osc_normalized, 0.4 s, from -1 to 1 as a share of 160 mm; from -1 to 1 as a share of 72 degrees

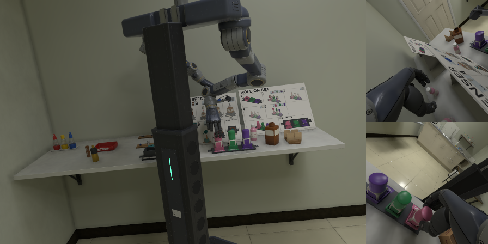R 256 17 92, 0 0 -100, -81 -59 0, 30, tips 14 23 124, 24 68 126, 6 68 125, -10 40 65, -22 39 59. L 542 205 224, 1 0 -100, -50 87 -1, 50, tips 16 -14 124, 24 -79 125, 6 -79 125, -10 -40 66, -21 -39 60. Base. Camera -987 -716 532, 77 59 -24, 58 -80 -12

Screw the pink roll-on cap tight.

[-0.003, 0.002, -0.008, 0.000, 0.000, -0.547, 0.71, 0.009, 0.075, -0.038, -0.008, -0.039, -0.020, -0.002, -0.040, -0.021, 0.000, 0.000, -0.016, 0.004, 0.002, -0.017, 0.000, 0.000, 0.000, 0.000, 0.000, 0.000, -0.04, 0.000, 0.000, 0.000, 0.000, 0.000, 0.000, 0.000, 0.000, 0.000, 0.000, 0.000, 0.000, 0.000, 0.000, 0.000, 0.000, 0.000, 0.000]
